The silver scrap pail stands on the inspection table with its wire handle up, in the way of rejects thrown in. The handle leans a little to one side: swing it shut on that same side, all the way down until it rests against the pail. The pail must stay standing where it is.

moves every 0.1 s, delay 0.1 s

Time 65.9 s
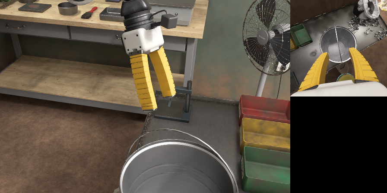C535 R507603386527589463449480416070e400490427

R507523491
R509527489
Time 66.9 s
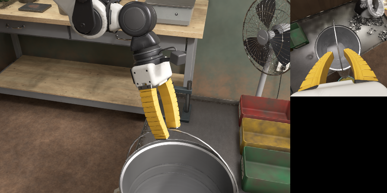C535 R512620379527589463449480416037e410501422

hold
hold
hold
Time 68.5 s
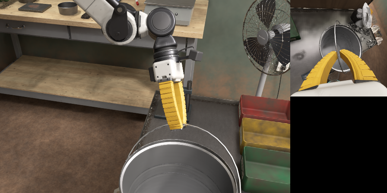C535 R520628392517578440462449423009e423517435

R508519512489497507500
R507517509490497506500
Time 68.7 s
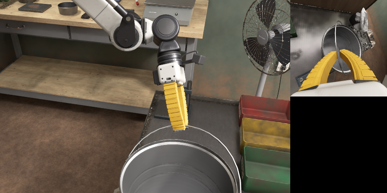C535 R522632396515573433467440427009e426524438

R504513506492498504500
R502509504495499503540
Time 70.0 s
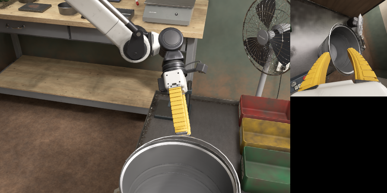C535 R524639399512565425475429434060e430535443

R503517500501494506500
R503518500500494506500
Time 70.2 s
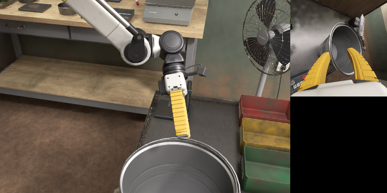C535 R525642399512566426480428433060e431537443

R502516500500495505500
R501514501501496504500
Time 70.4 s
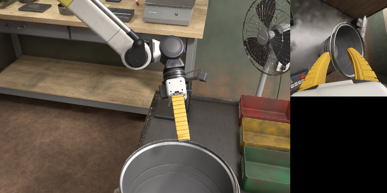C535 R525646399513566426486427433060e432540443

R501510503
R501506507500499501540
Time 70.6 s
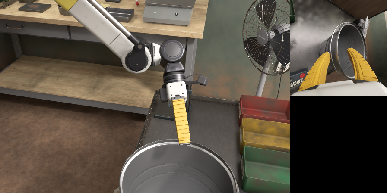C535 R526649399513567427490428432060e432543442

R501502517500500501540
R501497525500500500540
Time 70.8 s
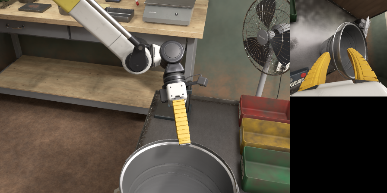C535 R526650401513567427490428432060e432544443

R499488531500500500540
R497480533500500500528
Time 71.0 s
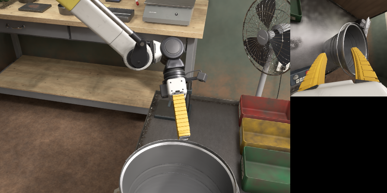C535 R526649407513567427490428432096e432544446

R497477534
R497477534
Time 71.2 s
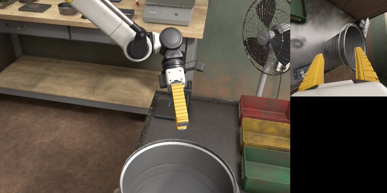C535 R525644415513567427490428432102e431541449

R498483525
R498489516
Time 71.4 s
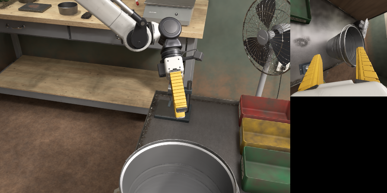C535 R525639422513567427490428432111e430537453

R499495507
R500498502
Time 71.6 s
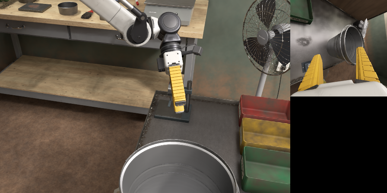C535 R524637424513567427490428432111e429536455

hold
hold
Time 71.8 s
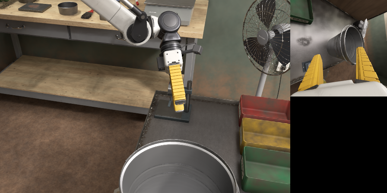C535 R524637425513567427490428432111e429535455

R500500500
hold
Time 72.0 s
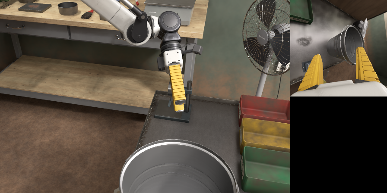C535 R524637425513567427490428432111e429535455

hold
hold
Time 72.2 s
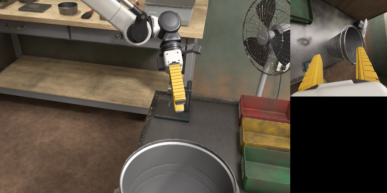C535 R524637425513567427490428432111e429535455

hold
hold
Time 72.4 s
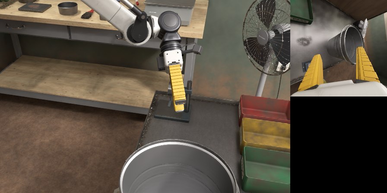C535 R524637425513567427490428432111e429535455

done
